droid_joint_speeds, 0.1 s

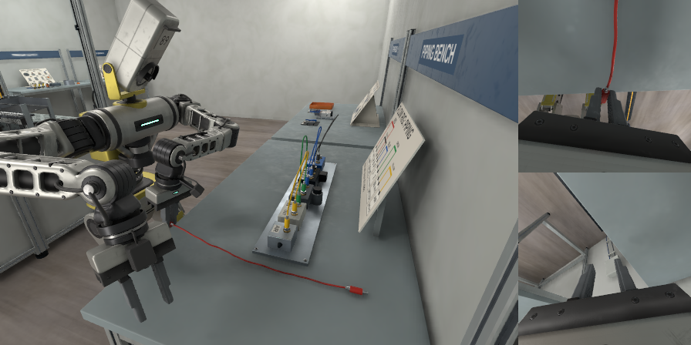R joints 118 66 -120 91 87 -70 -137, 517 -426 124, 32 -11 -94, 32 95 0, 36. L joints 80 -17 -82 73 88 -96 80, 311 -176 68, -18 -3 -98, -17 -98 6, 12. Torso joints 382. Base. Camera 810 -628 497, -40 82 -42, 90 43 -2

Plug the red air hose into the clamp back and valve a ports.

[0.00, 0.00, 0.00, 0.00, 0.00, 0.00, 0.00, 0.68, 0.12, 0.07, 0.00, 0.35, -0.11, -0.02, -0.37, 1.00, 0.000, 0.000, 0.000, 0.00]
